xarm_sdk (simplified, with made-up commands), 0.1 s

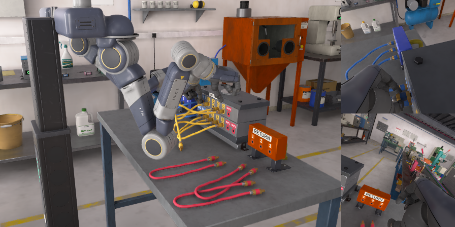R 395 -350 1168, 37 20 -91, 92 -17 34, 20, tips 15 23 125, 15 71 126, 6 43 74, -10 40 66, -21 40 59. L 607 149 998, 44 -9 -90, 8 -99 14, 3, tips 11 -35 123, 15 -60 126, 7 -45 63, -10 -43 56, -22 -41 51. Base. Camera -256 -1199 1445, 44 84 -31, 89 -46 0
right.set_servo_cartesian([395.4, -350.0, 1167.6, 159.3, -14.1, 85.0])
right.set_gripper_position(173)
right.move_thumb(14.9, 22.5, 124.7)
right.move_index(15.3, 71.0, 125.8)
right.move_middle(6.4, 43.1, 74.1)
right.move_ring(-9.8, 40.3, 66.1)
right.move_little(-21.2, 39.6, 59.2)
left.set_servo_cartesian([607.2, 149.1, 998.1, 171.3, -25.0, 8.1])
left.set_gripper_position(25)
left.move_thumb(10.6, -35.0, 122.8)
left.move_index(15.5, -60.4, 125.6)
left.move_middle(6.8, -45.3, 62.5)
left.move_ring(-10.4, -43.2, 56.0)
left.move_little(-21.9, -41.5, 50.8)
base.move(0.0, 0.0, 0.0)

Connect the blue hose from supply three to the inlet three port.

right.set_servo_cartesian([396.8, -350.5, 1167.0, 159.4, -14.1, 85.0])
right.move_thumb(14.3, 23.1, 124.4)
right.move_index(15.0, 71.2, 126.0)
right.move_middle(6.2, 43.0, 73.7)
right.move_ring(-9.9, 40.4, 65.5)
right.move_little(-20.9, 39.6, 59.3)
left.set_servo_cartesian([616.0, 146.5, 996.9, 171.5, -25.6, 7.9])
left.set_gripper_position(0)
left.move_thumb(18.7, -66.0, 108.2)
left.move_index(22.5, -24.7, 106.4)
left.move_middle(6.8, -45.0, 63.2)
left.move_ring(-10.5, -43.4, 55.9)
left.move_little(-21.4, -41.4, 50.9)
base.move(0.3, -0.1, 0.0)
